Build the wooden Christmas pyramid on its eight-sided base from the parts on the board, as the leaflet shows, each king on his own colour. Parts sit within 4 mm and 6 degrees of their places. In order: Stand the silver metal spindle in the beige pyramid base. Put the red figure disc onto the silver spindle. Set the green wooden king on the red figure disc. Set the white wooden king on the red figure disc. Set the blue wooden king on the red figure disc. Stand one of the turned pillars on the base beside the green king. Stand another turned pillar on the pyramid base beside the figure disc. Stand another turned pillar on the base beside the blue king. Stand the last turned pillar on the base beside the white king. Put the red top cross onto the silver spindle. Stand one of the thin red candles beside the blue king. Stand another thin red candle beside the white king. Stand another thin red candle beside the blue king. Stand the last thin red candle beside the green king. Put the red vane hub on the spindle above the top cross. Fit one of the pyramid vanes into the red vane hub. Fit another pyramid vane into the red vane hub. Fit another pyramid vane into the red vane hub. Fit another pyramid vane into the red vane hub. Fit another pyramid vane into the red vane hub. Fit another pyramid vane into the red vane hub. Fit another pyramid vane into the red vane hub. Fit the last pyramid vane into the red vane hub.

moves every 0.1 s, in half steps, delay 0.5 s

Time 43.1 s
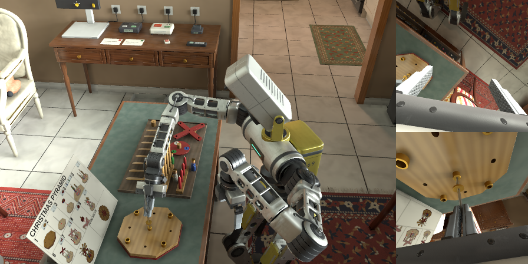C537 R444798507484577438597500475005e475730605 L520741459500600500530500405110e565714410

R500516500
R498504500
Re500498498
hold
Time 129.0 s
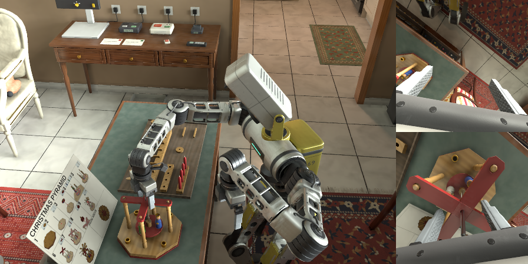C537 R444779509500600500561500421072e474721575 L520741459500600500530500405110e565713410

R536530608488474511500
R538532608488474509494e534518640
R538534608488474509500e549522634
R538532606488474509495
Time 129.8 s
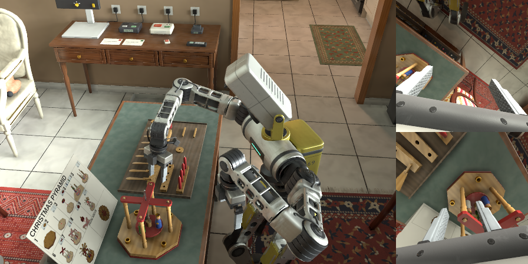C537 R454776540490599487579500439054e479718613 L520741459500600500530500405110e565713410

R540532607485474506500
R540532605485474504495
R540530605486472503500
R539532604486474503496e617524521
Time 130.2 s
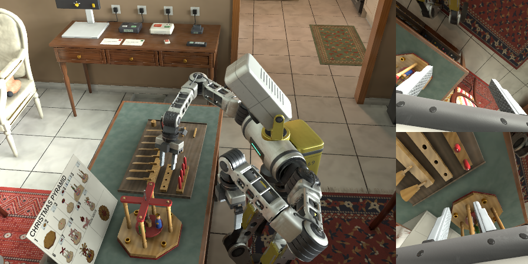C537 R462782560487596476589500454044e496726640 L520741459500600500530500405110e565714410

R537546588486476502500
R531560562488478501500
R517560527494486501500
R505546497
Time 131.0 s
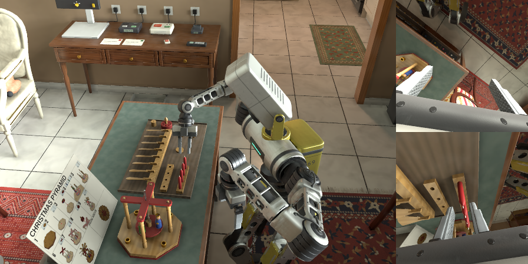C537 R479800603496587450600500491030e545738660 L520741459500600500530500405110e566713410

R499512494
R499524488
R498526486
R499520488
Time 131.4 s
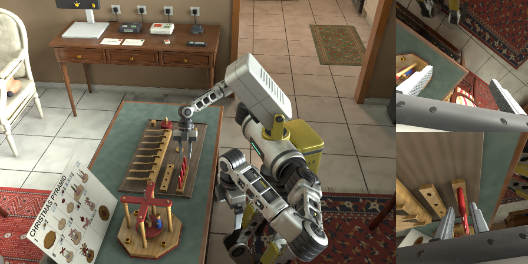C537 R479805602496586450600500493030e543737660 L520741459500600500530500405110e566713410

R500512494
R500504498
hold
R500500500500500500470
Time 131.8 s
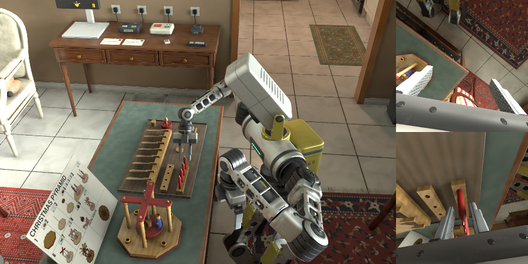C537 R479808600496586450600500493030e541737660 L520741459500600500530500405110e566713410

hold
hold
hold
hold
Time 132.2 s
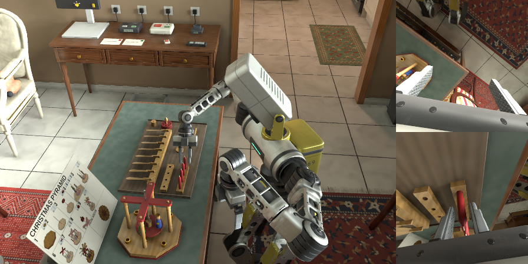C537 R479811599496586450600500493030e539736660 L520741459500600500530500405110e565713410

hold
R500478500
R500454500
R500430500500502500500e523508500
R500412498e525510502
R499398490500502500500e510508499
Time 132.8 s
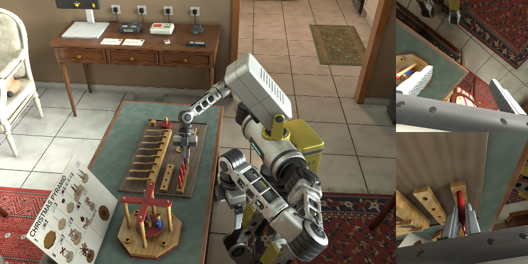C537 R479811599496586450600500493013e539736660 L520741459500600500530500405110e565713410

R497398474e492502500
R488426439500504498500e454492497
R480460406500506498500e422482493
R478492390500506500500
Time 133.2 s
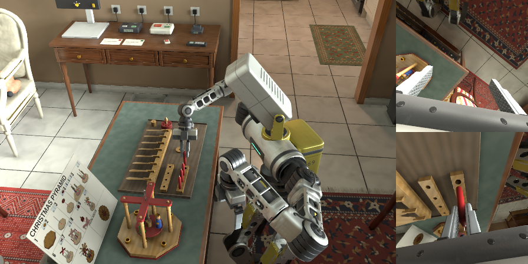C537 R479799599496587450600500492014e543737660 L520741459500600500530500405110e565713410

R479510388500508500500
R479520386498508500500
R479522386498506500500
R479524388498506500500
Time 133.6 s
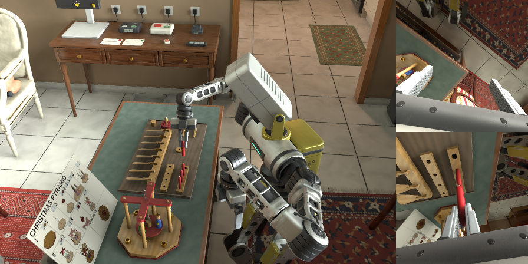C537 R477780590495587451599500489013e540737660 L520741459500600500530500405110e565713410

R479526388498508500500e397484428
R479526388498508500500e402484416
R477526388500506502500
R479530394500506502500
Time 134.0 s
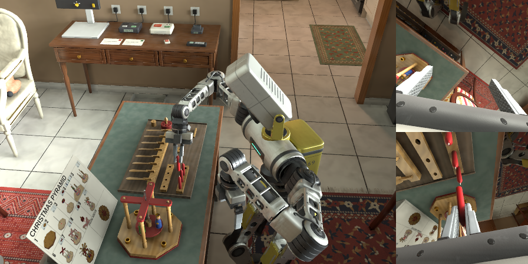C537 R473782568492587451599500484013e517732655 L520741459500600500530500405110e565713410

R482534406498506500500
R488540439498504500500
R493542473
R496528493
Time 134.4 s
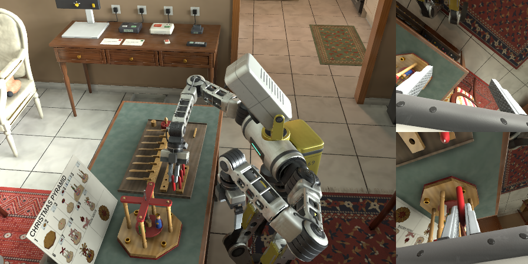C537 R468788540490587451598500479013e494729639 L520741459500600500530500405110e565713410

hold
hold
hold
R500514502
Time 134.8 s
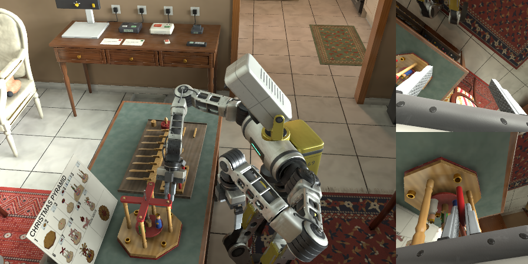C537 R465795524488587452597500476013e481731620 L520741458500600500530500405110e565713410

R500526502
R500524500
R500516500
R500514500
R500514500
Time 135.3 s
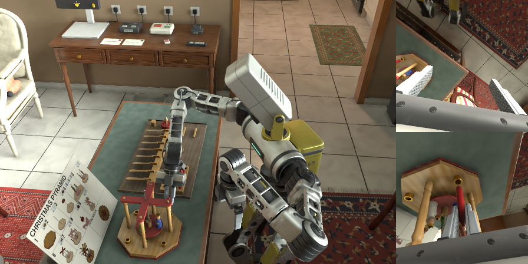C537 R464798523488587451597500476013e480733619 L520741459500600500530500405110e565713410

R500516500
R500518500e498504492
R500512500e499500496
Re499500496
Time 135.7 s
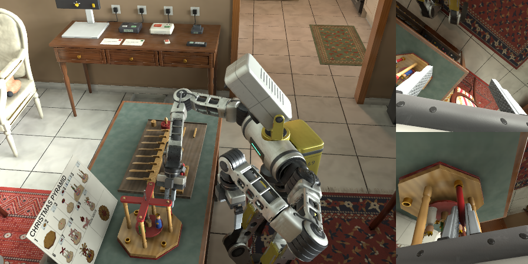C537 R464802523488587451597500476013e480735619 L520741459500600500530500405110e565713410

hold
hold
R500502500500502500513
hold
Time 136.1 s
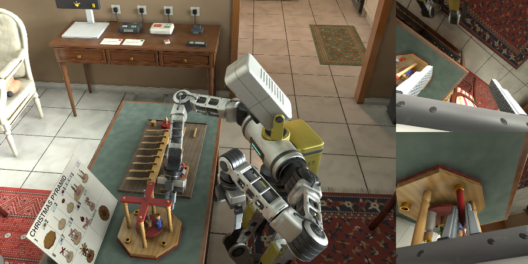C537 R464806523488587452597500476013e480736618 L520741459500600500530500405110e566713410

hold
hold
hold
hold
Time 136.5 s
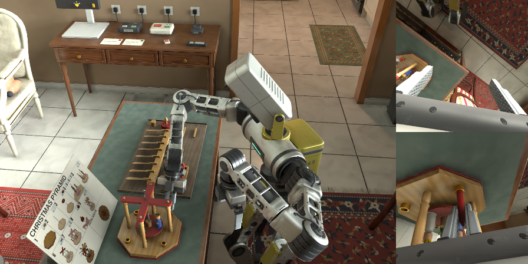C537 R464807523488586451597500476013e480736618 L520741459500600500530500405110e566713410

R503478512
R506454523500498500503
R507432527
R509422535500498500503
R511440567500492500500
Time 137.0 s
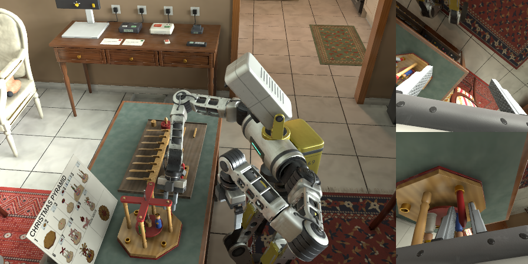C537 R464807523487586451597500475026e480736618 L520741459500600500530500405110e566713410

R516470601500484500500
R519494621500482500500
R520508625500482500500
R520514625501482498500
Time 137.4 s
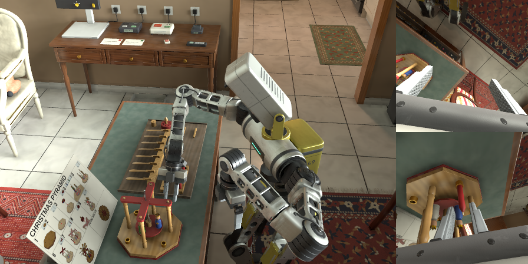C537 R465798527487586451597500475029e482732623 L520741459500600500530500405110e566713410

R520516625501480498500
R518518626502480500500
R519520623502482500500e596512535
R521534612502484500500e578514523
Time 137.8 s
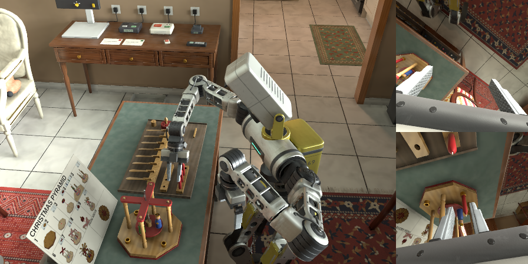C537 R469790550492586450599501486030e497731642 L520741459500600500530500405110e566713410

R519548590500484500500e557512512
R511552545500490500500
R507548502
R503530489
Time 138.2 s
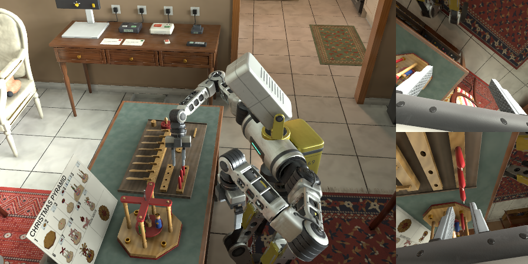C537 R473793577500587450600500500030e520733656 L520741459500600500530500405110e566713410

R501510496
hold
hold
R499512494
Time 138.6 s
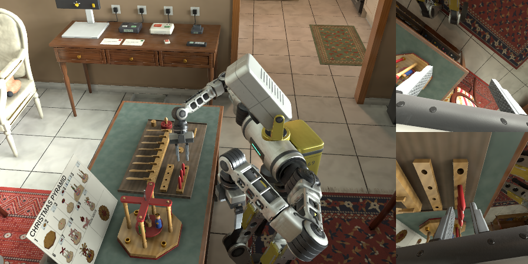C537 R477801592504586449600501509030e532735659 L520741459500600500530500405110e565714410

R499524488
R500526485
R501522487
R500514492
hold
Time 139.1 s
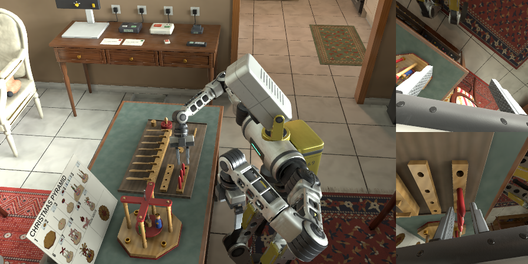C537 R477805591504587450600500509030e530735659 L520741459500600500530500405110e565714410

hold
R500500502500498500470
hold
hold
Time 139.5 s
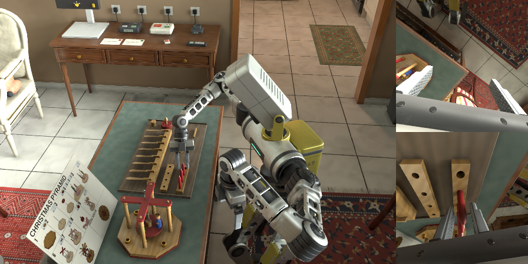C537 R477810588504587450600500509030e527735658 L520741459500600500530500405110e565714410

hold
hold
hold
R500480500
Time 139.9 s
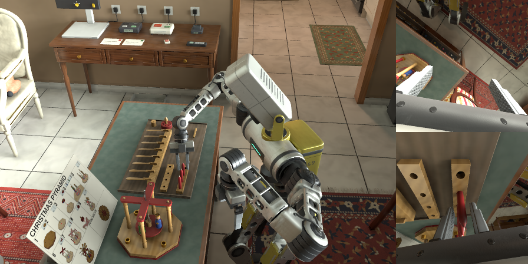C537 R477811588505587450600500510028e526735658 L520741459500600500530500405110e565714410

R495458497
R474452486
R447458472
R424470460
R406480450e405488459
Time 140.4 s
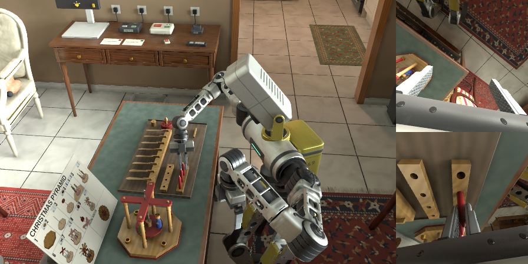C537 R477810588505587450599500510013e526735658 L520741459500600500530500405110e565714410

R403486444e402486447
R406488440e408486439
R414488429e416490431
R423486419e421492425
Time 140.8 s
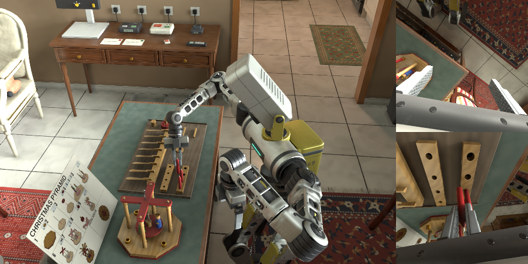C537 R469801584505587450599500510014e522735657 L520741459500600500530500405110e565714410

R437486409e428494421
R450486403e438494421
R461488396e446498419
R469490394500502500500e454498417
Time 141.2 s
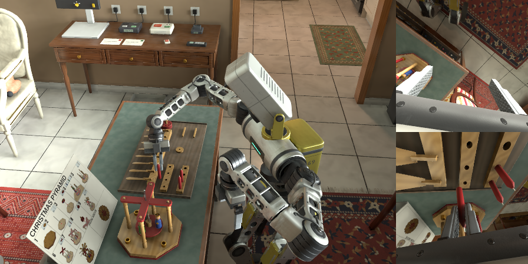C537 R448797571505586450599500510013e501732645 L520741459500600500530500405110e566713410

R474494397e459498413
R476502407e469504419
R485520440e482512445
R493532473
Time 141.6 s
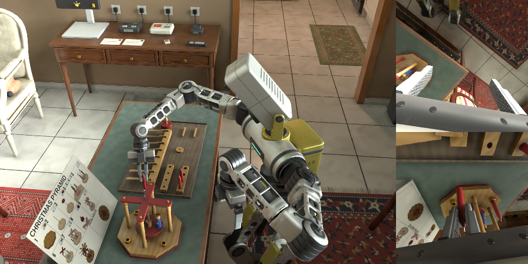C537 R435794551505587450599500510013e485730628 L520741459500600500530500405110e565713410

R496522493
R500508500
hold
hold
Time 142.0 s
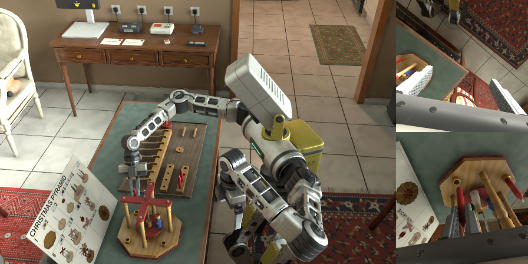C537 R430794529505587450600499510013e476731609 L520741459500600500530500405110e565713410

hold
hold
R499512502
R497526503
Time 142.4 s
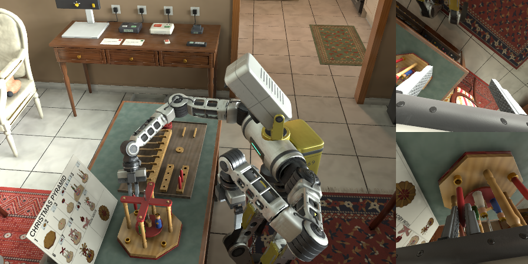C537 R429798527505587450600500510013e475733605 L520741459500600500530500405110e565713410

R498526500
R500518500
R502514500
R500514500
R500516500
R500518500
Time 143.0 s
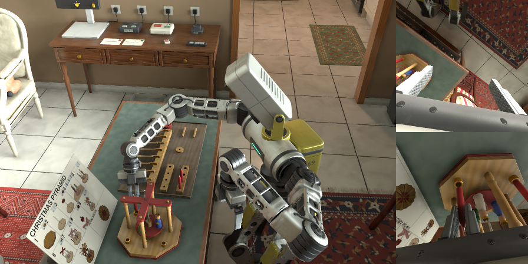C537 R429801528505587450600500510013e475735605 L520741459500600500530500405110e565713410

hold
R500504500
hold
hold
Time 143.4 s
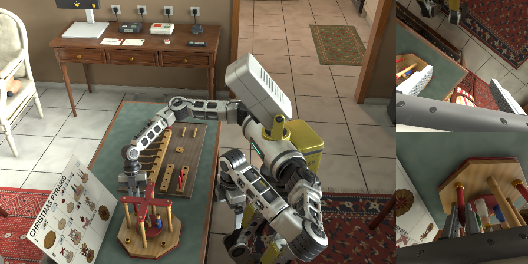C537 R429804528505587450600500510013e475737604 L520741459500600500530500405110e565713410

R500502500500500500513
hold
hold
hold
hold
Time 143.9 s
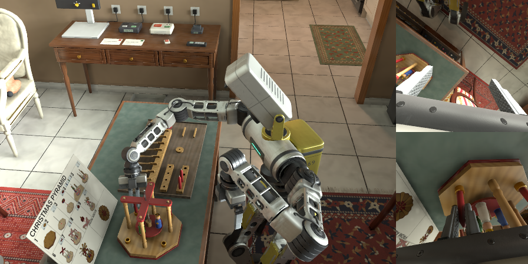C537 R429807528505587450600500510013e475738604 L520741459500600500530500405110e565713410

hold
R499480511
R497460521
R497442528e505466526
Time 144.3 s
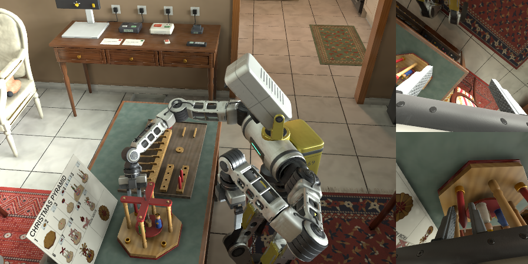C537 R429807528505587450600500510026e475738604 L520741459500600500530500405110e565713410

R502434531500500500504e510460532
R522440544e520464555
R547456560
R565478574
